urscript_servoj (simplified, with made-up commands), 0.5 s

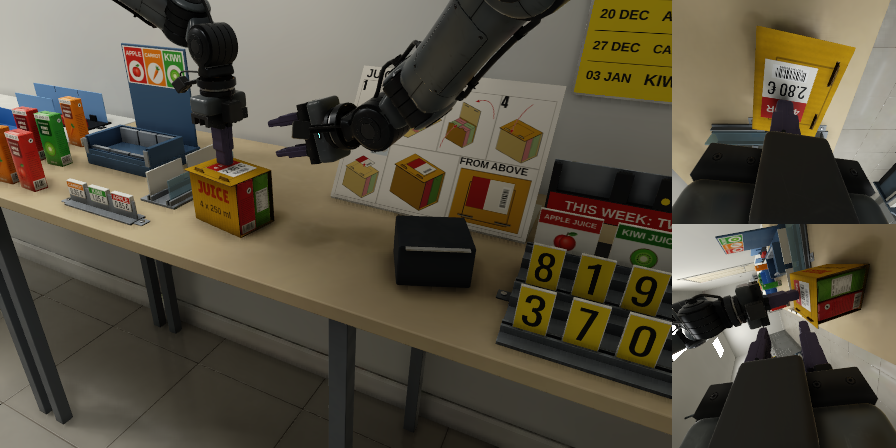R joints 25 27 -88 83 -28 23 99, 188 86 203, -30 91 -30, 10 -28 -95, 40. L joints -31 40 -28 112 -31 -61 2, 139 238 129, 0 -1 -100, -95 -31 0, 0. Torso joints 774. Base. Camera -181 -636 458, 49 74 -46, 83 -55 1
right: servoj([0.4425, 0.4775, -1.5372, 1.4409, -0.4859, 0.4084, 1.7324])
right: rq_move(146)
left: servoj([-0.5420, 0.6989, -0.4895, 1.9517, -0.5354, -1.0607, 0.0276])
left: rq_move(255)
set_torso([0.774])
set_base([0.000, 0.000, 0.0000])

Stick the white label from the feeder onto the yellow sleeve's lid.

right: servoj([0.4468, 0.5031, -1.5281, 1.4745, -0.4960, 0.4081, 1.7396])
left: servoj([-0.4910, 0.6589, -0.5454, 1.9118, -0.4947, -1.0850, 0.0012])
